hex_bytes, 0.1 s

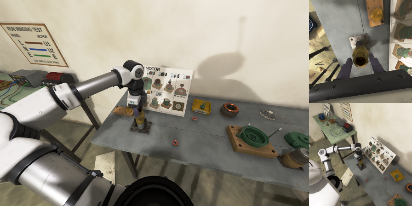R -83 391 385, -1 100 0, 21 0 98, 51. Base. Camera 530, 0 66 75, 100 0 0

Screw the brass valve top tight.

8008008007FF7FF7BBE72800800800
